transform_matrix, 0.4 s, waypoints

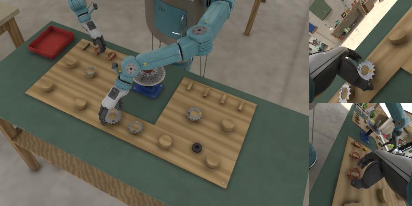R 469 -203 37, 1 1 -100, 26 97 1, 51, tips 15 14 124, 24 80 126, 6 80 126. L 733 139 47, 2 0 -100, -100 0 -2, 87, tips 15 4 124, 24 -98 125, 6 -98 125. Base. Camera 1160 662 960, -50 -36 -79, -61 79 2
right matrix: -0.965 0.261 0.006 0.469 0.261 0.965 0.012 -0.203 -0.003 0.014 -1.000 0.037; gripper: 0.051; thumb: 0.015 0.014 0.124; index: 0.024 0.080 0.126; middle: 0.006 0.080 0.126
left matrix: -0.003 -1.000 0.022 0.733 -1.000 0.003 -0.001 0.139 0.001 -0.022 -1.000 0.047; gripper: 0.087; thumb: 0.015 0.004 0.124; index: 0.024 -0.098 0.125; middle: 0.006 -0.098 0.125
base: 0.000 0.000 0.000

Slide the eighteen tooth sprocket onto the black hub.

right thumb: 0.015 0.013 0.124
left matrix: -0.003 -1.000 0.022 0.734 -1.000 0.003 0.000 0.139 0.000 -0.022 -1.000 0.036; thumb: 0.015 0.003 0.125
